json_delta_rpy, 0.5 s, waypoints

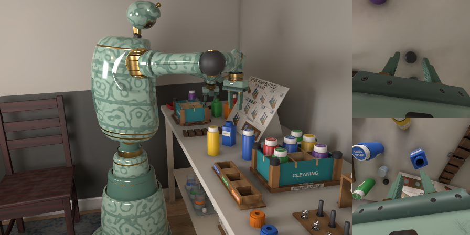R 498 -215 991, -1 0 -100, -50 86 0, 40. L 587 504 842, 2 29 -96, 100 -9 0, 54. Base. Camera 14 -1497 1325, 16 95 -27, 98 -17 -4

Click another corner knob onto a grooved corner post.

{"right": {"position": {"x": 1.2, "y": 0.1, "z": -0.1}, "rotation": {"roll": 0.0, "pitch": -0.2, "yaw": 0.0}}, "left": {"position": {"x": 0.6, "y": 0.9, "z": -26.7}, "rotation": {"roll": 0.1, "pitch": -0.1, "yaw": 0.2}}, "base": {"forward": 0.1, "left": -0.1, "turn_left": 0.0}}
